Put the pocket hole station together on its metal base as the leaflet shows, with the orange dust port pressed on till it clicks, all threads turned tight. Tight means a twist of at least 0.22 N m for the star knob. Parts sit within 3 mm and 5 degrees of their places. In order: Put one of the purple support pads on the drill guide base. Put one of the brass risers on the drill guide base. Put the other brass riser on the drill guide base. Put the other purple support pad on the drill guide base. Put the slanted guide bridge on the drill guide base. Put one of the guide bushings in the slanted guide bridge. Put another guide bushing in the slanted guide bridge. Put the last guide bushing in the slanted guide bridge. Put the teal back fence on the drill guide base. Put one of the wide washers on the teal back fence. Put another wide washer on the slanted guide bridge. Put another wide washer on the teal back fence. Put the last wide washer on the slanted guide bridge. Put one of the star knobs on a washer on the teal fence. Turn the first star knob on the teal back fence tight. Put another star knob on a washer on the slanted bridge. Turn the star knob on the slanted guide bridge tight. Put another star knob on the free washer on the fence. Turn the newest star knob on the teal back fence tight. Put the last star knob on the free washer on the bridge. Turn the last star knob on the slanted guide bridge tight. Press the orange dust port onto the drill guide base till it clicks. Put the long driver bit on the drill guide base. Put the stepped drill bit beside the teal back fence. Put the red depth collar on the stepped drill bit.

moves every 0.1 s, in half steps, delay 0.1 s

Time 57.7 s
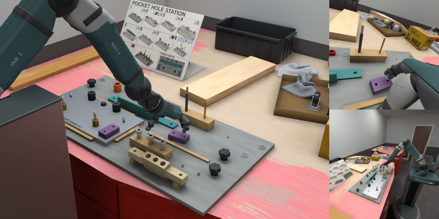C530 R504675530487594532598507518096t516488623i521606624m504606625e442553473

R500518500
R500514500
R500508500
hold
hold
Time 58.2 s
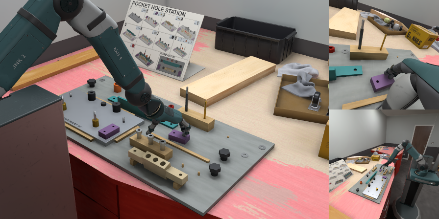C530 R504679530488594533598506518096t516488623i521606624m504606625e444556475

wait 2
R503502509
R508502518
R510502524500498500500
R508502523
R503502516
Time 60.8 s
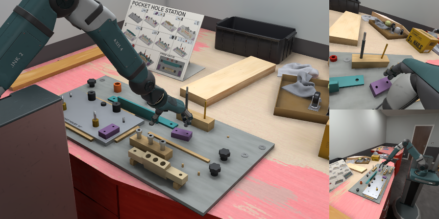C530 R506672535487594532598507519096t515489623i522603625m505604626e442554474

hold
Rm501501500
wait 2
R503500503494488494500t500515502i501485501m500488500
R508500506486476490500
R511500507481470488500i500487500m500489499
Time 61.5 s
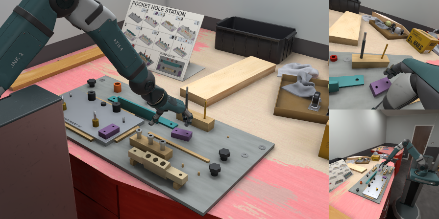C530 R506672535487594531597506522096t515490623i523603625m506604626e442554475

R511500507481470488500i500490499m500489499
R511498507481468488500i500489500m500488500
R510500505481468488500t500501498i500494500m500488500
R513500506482468485500t500506499i500496500m500495500
R511502507483468487500t500509499i500498500m500496500
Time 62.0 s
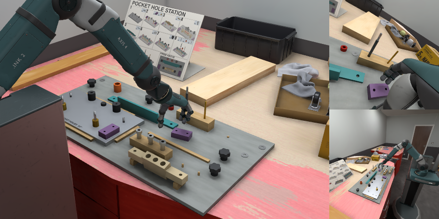C530 R509672536492599511588502547065t515504625i524582625m506584625e443555476

R511500507481468488500t500502500i500497500
R508500506481468488500t501511500i499492500m500492499
R508500506483468487500t500504500i500498500m500498500
R509502508483468487500t501515499i500495500m500494499
R511502507483468487500t500498500i501504500m500504501
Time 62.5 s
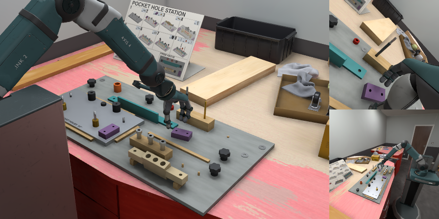C530 R512673536504600494572502570047t515515625i523576625m506577625e444557477

R510502505481468488500i500504500
R510502505483468487500
R508506506483468487500
R506514506486474490500t500499500
R506520504489480491500
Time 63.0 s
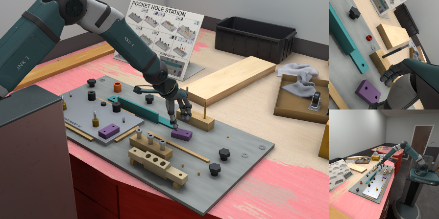C530 R516673537519596481550507587052t515513625i524580625m506580626e445560479

R503514501494488496500
hold
R500500500500500500500
hold
R500502500
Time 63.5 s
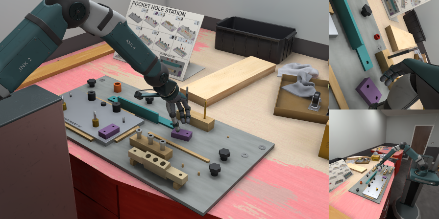C530 R516676538524594478541510590053t515513625i524580625m506581626e446562481

R499514498
R499530498
R499538498
R500534500
R498520501
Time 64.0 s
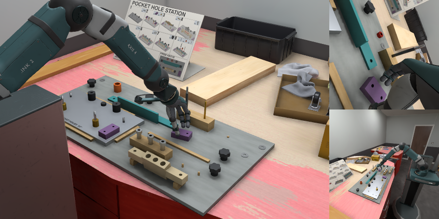C530 R517681538524595478542510590053t515513625i524580625m506581626e447565482

hold
hold
hold
Rt500505500i500495500m500495500
hold
Rt500505500m500495500
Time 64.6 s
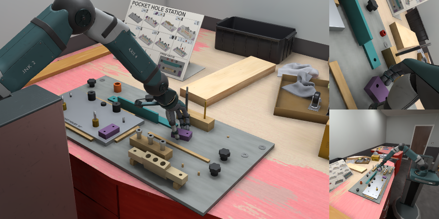C530 R516684538524595478542510590051t515514625i524580625m506580626e448566483

Rt500505500i500495500m500495500
Ri500495500m500495500
Rt500501500i500499500m500499500
Rt500508499i500497500m500496499
Rt501517496i499492498m500492497
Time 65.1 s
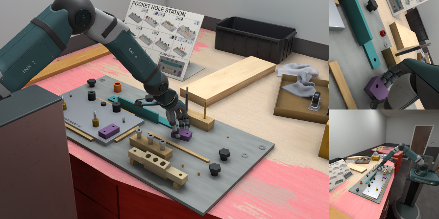C530 R516684538524595478542510590037t516520625i524572625m506572626e448566483

Rt501522494i499489498m500489496
Rt501512497i500493499m500493498
Rt500507498i500496499m500495499
Rt500505499i500497499m500496499
Rt500504499m500497499
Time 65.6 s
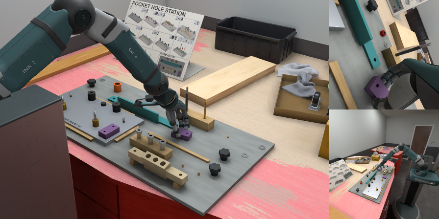C530 R516684538524595478542510590032t516524624i524571625m507571625e448566483

R499500498498492494500i500498500
R497500499495478485500
R494502500492468475500t500507499
R491504499491462467500
R492504496490464465500t501507499i499496499m499496499
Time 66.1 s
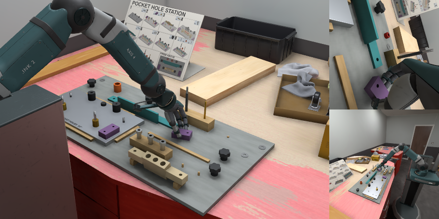C530 R516684538536591479531510595033t515523624i524571625m507571625e447565483

R492504496493468467500
R495504498495478474500t501506499i500497499
Ri500497500m500497500
Rt500505499
Rt500506499
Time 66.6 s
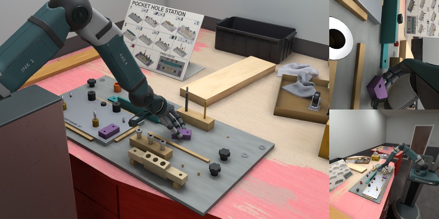C530 R516684538561578486511510599033t516523624i524571625m506570625e446565483

Rt500505499i500498500
Rt500503500i500499500m500499500
Rt500501500i500501500m500501500
Rt500498500i500502500m500502500
Rt500496500i500505500m500505500
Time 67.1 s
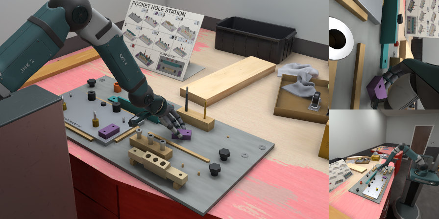C530 R516684538560578486511510599034t516522624i523571625m506571626e446565483

Rt500489500i500512500m500511500
Rt500476500i500527500m500522500
Rt500481500i501529499
Ri501527497
Ri502518496
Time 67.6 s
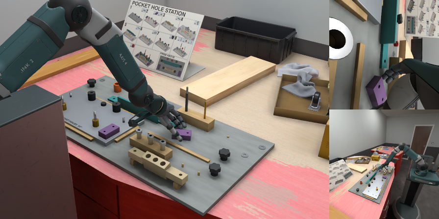C530 R516683537560578486511510599078t516501625i522594625m506592626e446565483

Rt499500500i502511497
Ri503505499
Ri503500500
R502496499i502496502
R500486500i502494502
R500476500i501492502
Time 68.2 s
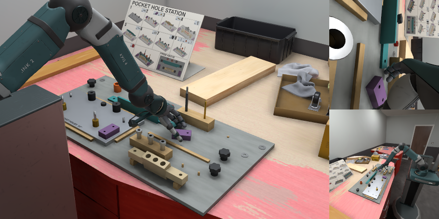C530 R516683538560578486511510599085t515500624i524606623m506594626e446565483

R500472500i500491502
R500480500i499493501
R502490499
hold
hold
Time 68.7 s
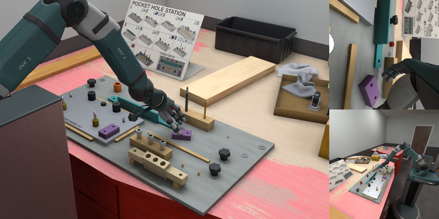C530 R516678538560578486511510599080t515500624i524595625m506594626e444561482

hold
R500490500504506505500t500499500m500501500
R500480500512516511500
R504482499523530518500
R506492498530540526500
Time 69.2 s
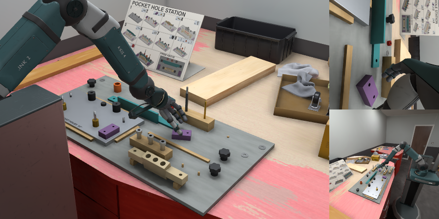C530 R516677538557581485515507599080t515499624i524594625m506594626e444560481

R506496498536546530500
R506496498536548530500
R505496496538548529500
R507498496537548528500
R505500496537548528500
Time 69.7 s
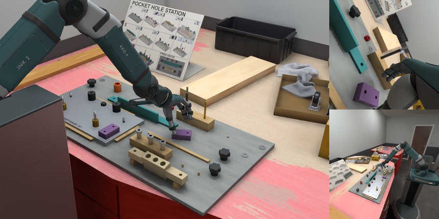C530 R516676537531595494553488584081t515499624i524594625m506595626e445560479

R504500494537548528500
R504500492537548528500
R504500492538548529500
R504500494537546528500
R504502494539546527500
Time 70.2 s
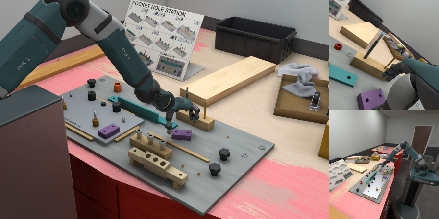C530 R516676537508598519586483548081t515499624i524594625m506595626e446560477

R502502493539546527500
R501504491537546528500
R502504493533538522500
R502508495525528517500
R501506497514516510500
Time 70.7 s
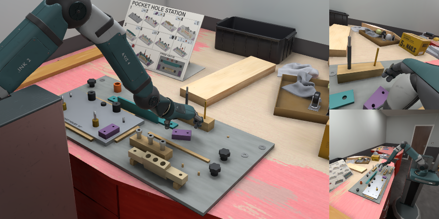C530 R517676537500587548600496508081t515499624i524594625m506595626e448560476

hold
hold
hold
R500504500491494499500t500499500i500502500m500501500
R500510500485488499500
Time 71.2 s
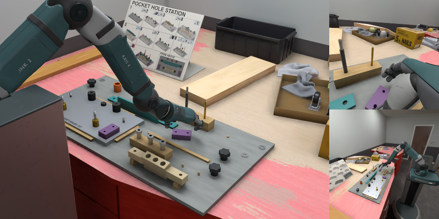C530 R517677537500584554600500500081t515499624i524594625m506595626e448561476

R502522499485488499500
R502530499489492499500
R500530500
R500524500
R500514500
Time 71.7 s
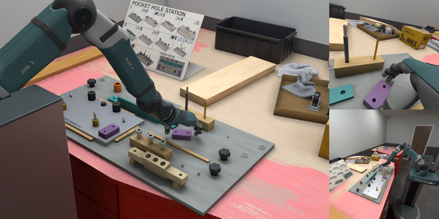C530 R517682536496589545600500508083t515498624i524596625m506595626e450564478

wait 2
Rt500506500i500494500m500495500
Rt501503500i500499500m500499499
Rt501513501i499494501m500493500
Rt501525499i499488501m500487499
Rt502534496i499482500m500482498
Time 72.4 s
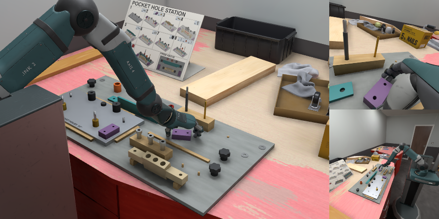C530 R517684536496589545600500508076t515503625i524593626m506593625e451566478

Rt502529495i499484499m499484498
Rt502528494i499480498m499484497
Rt502524495i499482498m499486498
Rt501519497i499486499m500489499
Rt501514498i499490499m500494499
